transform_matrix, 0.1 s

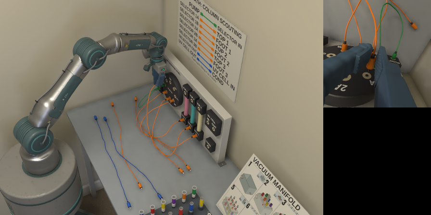R 709 56 191, 0 0 -100, 16 99 0, 11. Base. Camera -201 -1169 1451, 44 58 -69, 79 -61 0
matrix: -0.988 0.156 -0.001 0.709 0.156 0.988 -0.001 0.056 0.001 -0.001 -1.000 0.191; gripper: 0.011
base: 0.000 0.000 0.000

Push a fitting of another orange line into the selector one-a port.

matrix: -0.988 0.156 -0.002 0.711 0.156 0.988 -0.001 0.056 0.002 -0.001 -1.000 0.191; gripper: 0.001
